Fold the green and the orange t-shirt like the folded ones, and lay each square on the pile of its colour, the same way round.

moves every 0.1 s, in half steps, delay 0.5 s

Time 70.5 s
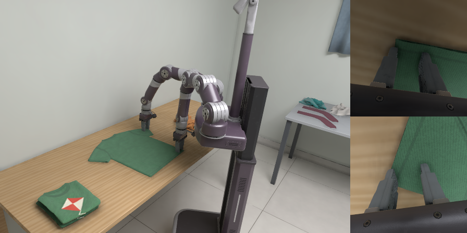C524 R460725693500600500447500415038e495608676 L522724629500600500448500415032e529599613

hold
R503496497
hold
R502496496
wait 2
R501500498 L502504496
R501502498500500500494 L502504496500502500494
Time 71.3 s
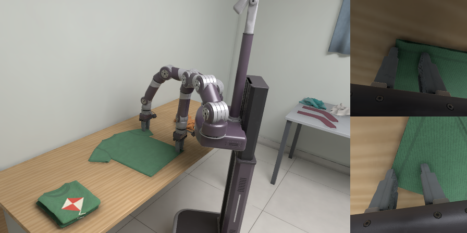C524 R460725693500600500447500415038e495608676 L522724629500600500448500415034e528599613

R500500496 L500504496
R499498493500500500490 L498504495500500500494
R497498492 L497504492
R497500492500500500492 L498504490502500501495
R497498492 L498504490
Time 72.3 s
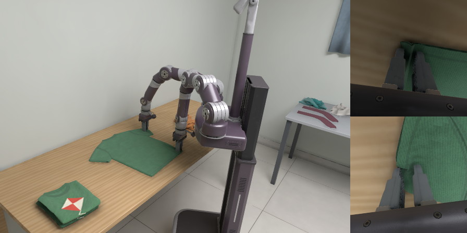C524 R460725691500600500447500415018e495609675 L521725628500600500447500415017e528599613

hold
R501498498500500500505
R501500498500500500495 L502504495500500500495
hold
R501498498
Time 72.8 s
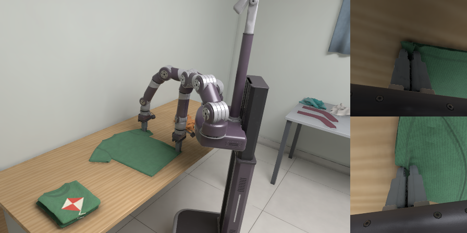C524 R459725689500600500447500415004e494609674 L520724627500600500447500415007e527599612

hold
hold
hold
hold
hold
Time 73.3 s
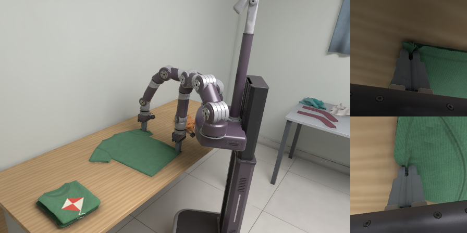C524 R458725689500600500447500415003e494609673 L520724626500600500447500415004e527599612

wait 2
R502484496504500502500 L502498495502500496500
R500470496505500502500 L502494495504500495500
R497460492507500503500 L501488494507500494500
R496458489507500503500 L501484494509500495500
R492456483509500504500 L499482493511500494500
R488454477509500504500 L497482492511500494500
R484454471511500505500 L495480491511500494500
R480454465512502503500 L495480487512500492500
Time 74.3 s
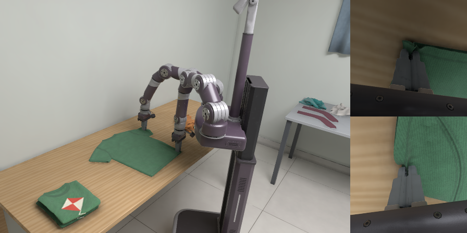C524 R458721689499600503447502415003e494606672 L520724626502600502447503415004e526599611

R475456457512502503500 L494482484512500492500
R470458450513500506500 L490484483512500492500
R466464444513500506500 L489486480512500492500
R462470438513502506500 L489486480515500491500
R458476431513502506500 L488490477515500491500
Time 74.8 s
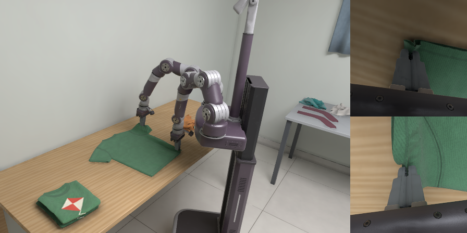C524 R455710684495599511447507416003e495595666 L519719624507599511448513416004e527597599

R457484429513502506500 L487492475515500491500e483504464
R457492429513502506500 L487496475513500490500e476502474
R461498435513502506500e494518469 L488498477512500492500e477506477
R477502457 L493498486e485506485
L498498495503500499500
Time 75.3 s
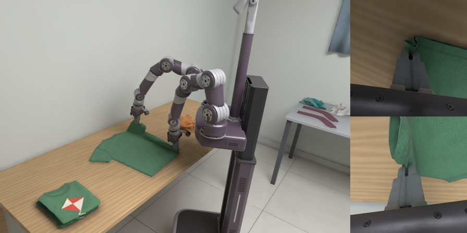C524 R446701670491597523445514418003e494590652 L516716620514596523449527418004e526597586

hold
hold
hold
hold
R501498498
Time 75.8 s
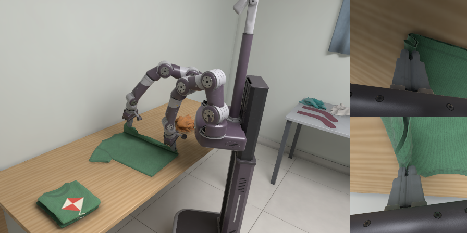C524 R437700655488594532444520420003e491594639 L513715614520593532451538421004e522598578

L503498497
hold
hold
hold
hold
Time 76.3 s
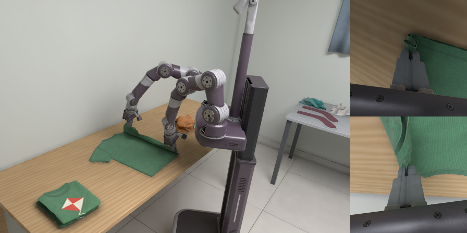C524 R437700655488594531444520420003e491594639 L513715614520593532451538421004e522598578

hold
hold
hold
hold
hold
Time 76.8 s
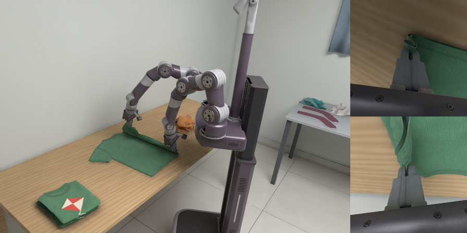C524 R437700655488594531444520420003e491595639 L513715614520593532451538421004e522598578

R485506474505502502500 L495500491506500496500
R470516448511502505500 L490504483512500492500
R464524438515502506500 L488506477515500491500e472516479
R466528444513502506500 L490508478514500493500
R474532454511502505500 L494510484512500492500
R479534463510502507500 L494510489511500494500
R482536470510502507500 L495510491511500494500
R486538477510502507500 L497510492511500494500e471520492
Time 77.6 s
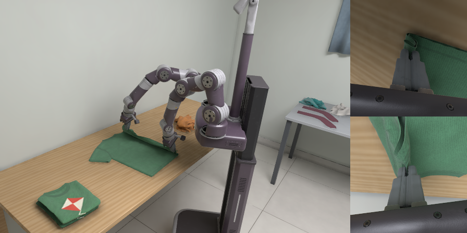C524 R433703648487592536443523421003e490599634 L512716612523590537453544423004e520599576

R490536483508502506500 L499510493509500493500
R494534489508502506500 L500510496509500495500
R496530494507502503500 L501510498509500495500
R502526496507502503500 L503508499506500496500e478516499
R503514499 L503504499503500497500e481508503
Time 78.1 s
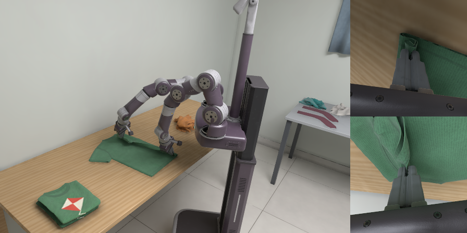C524 R426712638484588546440528425003e489616624 L510719609529584546456555429004e515605571

Le491504500
R502498501
L502498501
hold
hold
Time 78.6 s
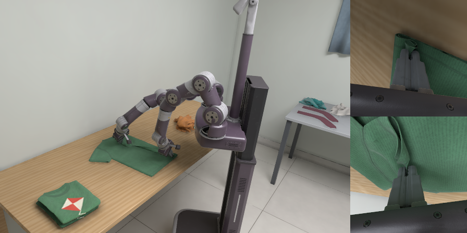C524 R425720635482584552437531429003e490632621 L509721608532579552459561433004e509609569

hold
L502498501
R503498503 L503498503
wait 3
R505498504
R508498508 L504498502
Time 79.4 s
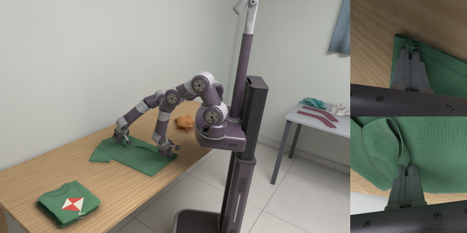C524 R425721635482584552437531429003e490633620 L509721608533579552459562433004e508610569

R509496510 L505498504
R509498510500500500511 L505498504500500500510
R508498508 L503498503
R504496502500500500518 L502496501500500500510
R501494498 L501492498
R500492496500500500504 L500490496500500500504
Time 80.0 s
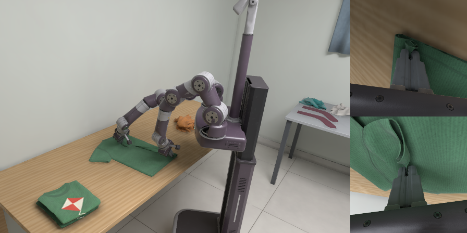C524 R425721636482584552437531429003e490632621 L509721608533579552459562433004e509609570

R500490491 L497490492
R499486482499500502500 L493488486
R502480475493496506500 L489480480
R507472470485492509500 L486472477
R512460468482490512500 L488464477
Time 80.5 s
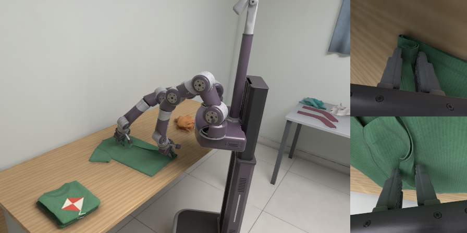C524 R426720638482584552437531428024e490630621 L509721609533579552458561433024e509609570

R514456469483490510503 L490462478500500500503
R511470479489492506500 L493474486
hold
hold
R501498503
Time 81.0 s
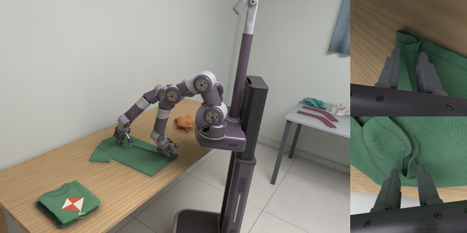C524 R425717634479585549438527426028e490622620 L507717605533579552459562433028e508605567

hold
hold
hold
hold
hold
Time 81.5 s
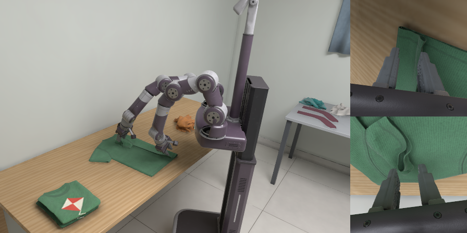C524 R427711628471588538442516420031e491610620 L505711602533579552459562433031e508601564

R508500512496500500496 L501498498499500502500
R514500528491498500494 L497496497497500501500
R520502544485494500500 L494494493495498502500
R522504553480492500497 L490494489494496504500
R521506553480492502500 L487492485491496505500
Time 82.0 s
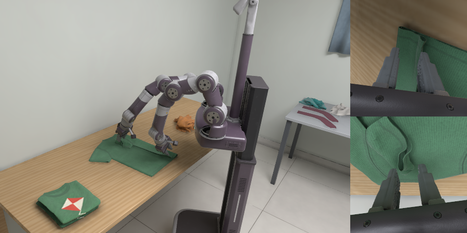C524 R427711628471588539441516420031e491610620 L505711602533579552459562433031e508601564

R516510544481492503500 L484490482489496506500
R508520532485492504500 L481488479486494507500
R501528522489494506500 L477486477484494506503
R499534513491496505500 L474486474483494508500
R497532507491496505500e488524517 L473486471483494508500e503486499
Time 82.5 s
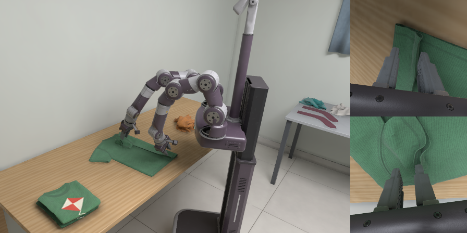C524 R431712638470591527445506417022e491604627 L503710600530581550459558430031e508599564

R494520499493496506500 L473484471482492507500
R490508487496498505500 L472484470481492509500
R484502476497498503500 L472484470480492511500
R478500466497498503500 L471484468481492509500
R475500463497498503500 L471484468479492508500
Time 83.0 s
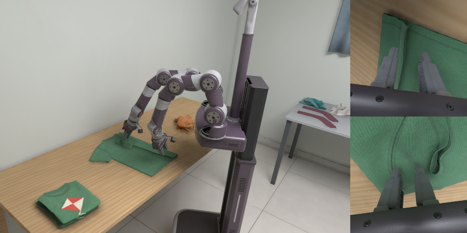C524 R432718644465593515449495414022e490606637 L498708594524588541459548422034e509593563

R475500463497498503500 L470484469479492508503
R478500466497498503500 L473484471481492509500
R479500469497498503500 L475486472482494507500
R481498468497498503500 L476486474483494508500
R483498469497498503500 L476486474483494508500
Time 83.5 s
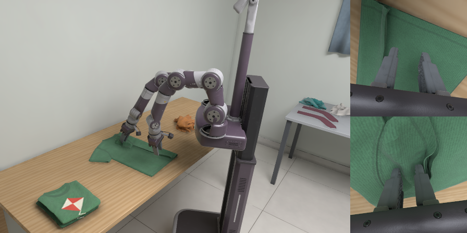C524 R427721639462592509452489413022e488609637 L489703585513596526463529412034e510586562

R484498471 L480488476484494506500
R488496473497500501500 L483490479487494505500
R492480473e501504494 L485490485489496506500e489492504
R499464473 L489492486491496505500
R502452475 L493494491
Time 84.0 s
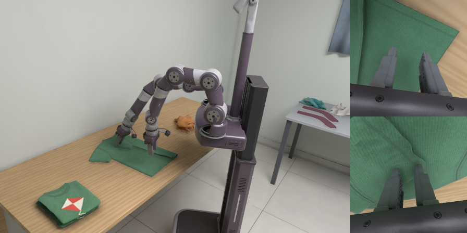C524 R422722631460592507453486413022e487613632 L482700579506599512466514407037e508580563

R506454481 L494494493497498503500
R507472490 L499498497497500501500
hold
R502498501 L502498501
hold
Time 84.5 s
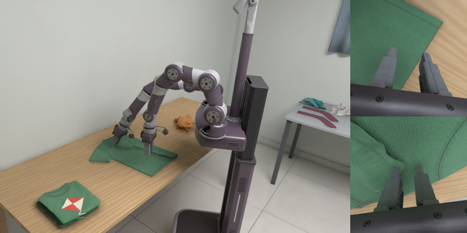C524 R418717623459591505453484413022e488613629 L477698574500600501471502404037e506578564

hold
hold
R519496491501496498500 L498500495500498500500
R537494481502490496500 L495502487500494500500
R547492472502488495500 L489506476500490500500
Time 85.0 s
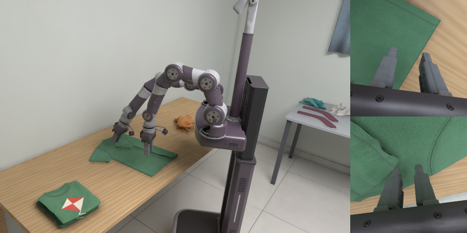C524 R419712621460591505453484413022e489608627 L477697573500600500471500404037e506577564

R552492470502486495503 L482508466500488500500
R560492467501484492500 L474510456500484500500
R566494463502482490500 L470512450499482502500
R571494461502482490500 L467514442499480502500
R576494461504480491500 L461516435497476501500
R579494458505480489500 L459516430497474501500
